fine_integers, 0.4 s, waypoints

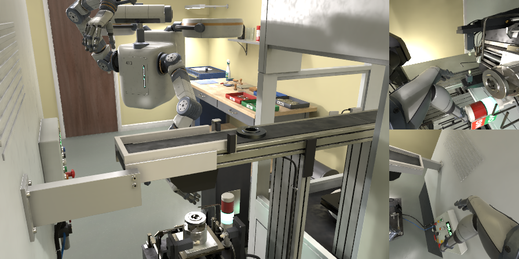R 381 50 885, 0 0 -100, 100 0 0, 96, tips 15 -12 123, 21 106 124, 4 106 125, -13 107 122, -28 104 102. L 323 389 304, -40 73 -56, -87 -49 -1, 96, tips 15 12 123, 21 -106 124, 4 -106 125, -13 -107 122, -28 -104 102. Camera 1443 880 998, -87 -38 -32, -40 92 0
38090,4956,88487,22210,22213,29,9600,1492,-1201,12307,2112,10563,12425,394,10631,12533,-1256,10666,12163,-2816,10434,10224,32343,38903,30406,-20880,12106,11068,9600,1503,1203,12307,2109,-10567,12423,400,-10621,12530,-1254,-10690,12155,-2814,-10437,10222

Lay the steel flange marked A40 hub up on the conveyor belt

38062,4983,88484,22212,22220,30,9600,1492,-1200,12307,2112,10562,12425,393,10631,12533,-1256,10666,12164,-2816,10434,10224,32576,38626,29782,-20842,12057,11112,9600,1500,1195,12309,2112,-10563,12425,400,-10616,12531,-1257,-10692,12153,-2817,-10435,10224
